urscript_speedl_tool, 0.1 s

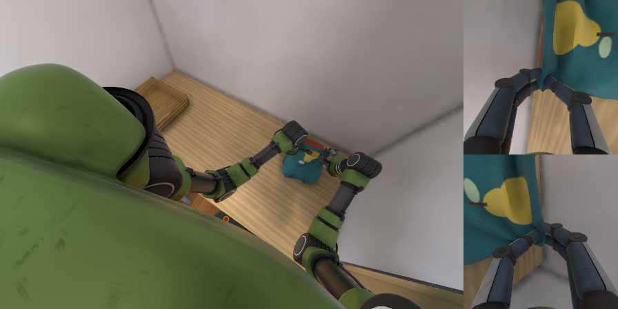R 462 686 351, 15 59 79, 30 -79 53, 0, tips 0 -7 145, 12 6 147, -12 9 148. L 345 686 418, 59 62 52, -32 77 -55, 0, tips 0 11 145, 12 -6 147, -12 -5 147. Base. Camera 838, 0 89 45, 100 0 0

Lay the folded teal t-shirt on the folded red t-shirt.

speedl(in_tool([-0.017, -0.003, 0.071, 0.19, 0.01, 0.06]), a=5) # right
rq_move(255) # right
set_thumb([0.000, 0.000, 0.000]) # right
set_index([0.000, 0.000, 0.000]) # right
set_middle([0.000, 0.000, 0.000]) # right
speedl(in_tool([-0.022, -0.004, 0.070, -0.16, -0.02, -0.01]), a=5) # left
rq_move(255) # left
set_thumb([0.000, 0.000, 0.000]) # left
set_index([0.000, 0.000, 0.000]) # left
set_middle([0.000, 0.000, 0.000]) # left
set_base([0.000, 0.000, 0.00])
